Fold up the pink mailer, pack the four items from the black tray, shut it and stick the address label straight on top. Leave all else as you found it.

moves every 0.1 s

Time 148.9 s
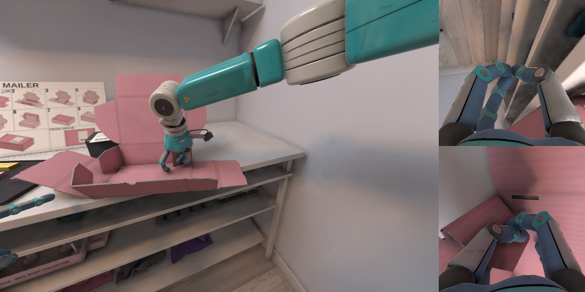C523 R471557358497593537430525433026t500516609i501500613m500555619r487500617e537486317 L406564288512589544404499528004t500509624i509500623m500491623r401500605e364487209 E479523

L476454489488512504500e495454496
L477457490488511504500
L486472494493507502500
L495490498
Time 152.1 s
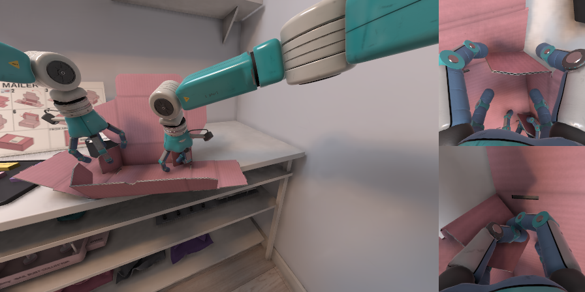C523 R471557358497593537430525432026t500516609i501500613m500555619r487500617e537486317 L417543346501596529432479570076t500544623i544500623m500456623r456500623e400481261 E479523

L500516500
L500516501
L500511501
hold
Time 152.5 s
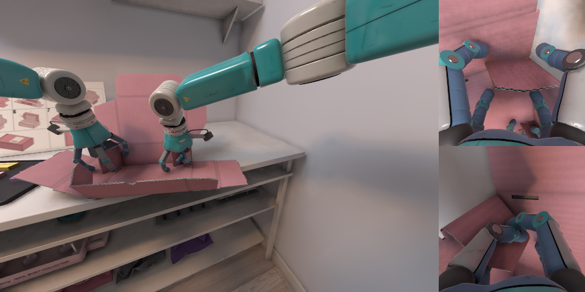C523 R471557358497593537430525433026t500516609i501500613m500555619r487500617e537486317 L417550346501596529432479570076t500544623i544500623m500456623r456500623e402485261 E479523

hold
hold
Lt500487500i487500500m500513500r513500500
Lt500488504i493500503m500507503r507500503
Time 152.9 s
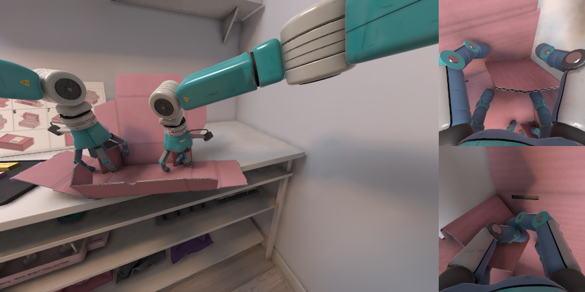C523 R471557358497593537430525433026t500516609i501500613m500555619r487500617e537486317 L417551346501596529432479570070t500541623i542500623m500458623r458500623e402485261 E479523

Lt500484502i487500500m500513500r512500500
Lt500478496i483500496m500517496r516500496
Lt500475492i483500496m500517496r517500496
Lt500477491i484500494m500516494r516500494
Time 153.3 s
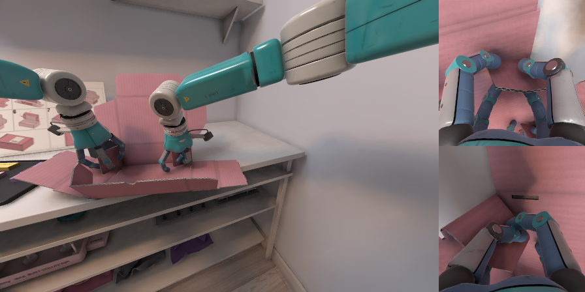C523 R471557358497593537430525433026t500516609i501500613m500555619r487500617e537486317 L417551346501596529432479570026t500515621i524500622m500476622r476500622e402485261 E479523

Lt500481492i485500493m500515493r515500493
L500500500t500484494i485500493m500514493r514500493
Lt500486496i487500494m500514493r512500494
Lt500486495i489500494m500514492r513500493
